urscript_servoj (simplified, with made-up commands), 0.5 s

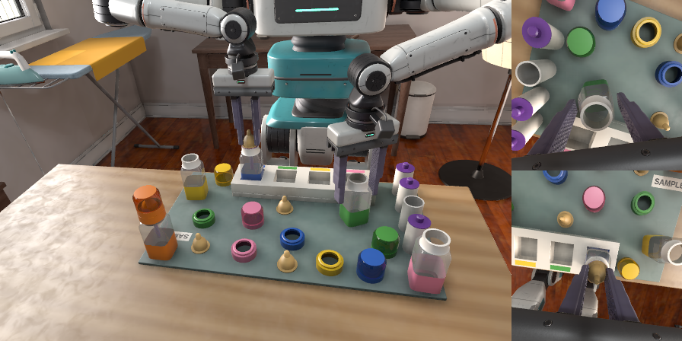R joints 100 42 -103 129 -88 81 -95, 334 -142 154, 0 0 -100, 1 -100 0, 27. L joints 95 30 -110 104 -90 72 -79, 429 110 87, 0 0 -100, 47 -88 0, 69. Torso joints 377. Base. Camera 1049 57 558, -80 -21 -56, -21 98 -7
right: servoj([1.7468, 0.7403, -1.7910, 2.2431, -1.5306, 1.4118, -1.6658])
right: rq_move(201)
left: servoj([1.6545, 0.5163, -1.9185, 1.8097, -1.5691, 1.2583, -1.3703])
left: rq_move(118)
set_torso([0.377])
set_base([0.000, 0.000, 0.0000])

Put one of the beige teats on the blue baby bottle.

right: servoj([1.7463, 0.7426, -1.7915, 2.2451, -1.5321, 1.4118, -1.6661])
right: rq_move(210)
left: servoj([1.6487, 0.5168, -1.9222, 1.8102, -1.5778, 1.2514, -1.3675])
set_base([0.000, 0.000, -0.0002])
